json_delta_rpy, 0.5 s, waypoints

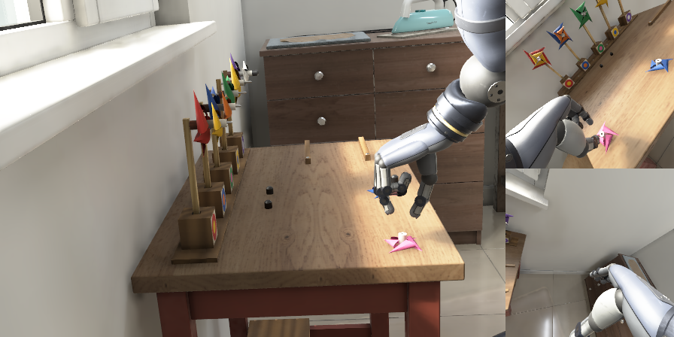R 545 -226 419, 0 0 -100, 100 0 0, 96, tips 15 -12 123, 21 106 124, 4 106 125, -13 107 122, -28 104 102. L 193 473 62, 6 2 -100, -95 -30 -6, 10, tips 15 -29 125, 15 -65 126, 6 -43 74, -10 -40 66, -21 -39 59. Base. Camera -214 1243 393, 64 -71 -29, -76 -65 -8

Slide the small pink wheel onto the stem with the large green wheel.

{"right": {"position": {"x": 0.0, "y": 0.1, "z": 0.0}, "thumb": {"thumb_x": 0.0, "thumb_y": 0.1, "thumb_z": 0.0}}, "left": {"position": {"x": -0.2, "y": 0.2, "z": -39.6}, "rotation": {"roll": 0.5, "pitch": -0.1, "yaw": 0.8}, "thumb": {"thumb_x": -0.1, "thumb_y": -0.1, "thumb_z": 0.0}, "index": {"index_x": -0.5, "index_y": -0.5, "index_z": -0.2}, "middle": {"middle_x": -0.1, "middle_y": -0.1, "middle_z": 0.3}, "ring": {"ring_x": -0.1, "ring_y": -0.1, "ring_z": -0.2}, "little": {"little_x": 0.2, "little_y": -0.1, "little_z": -0.7}}}
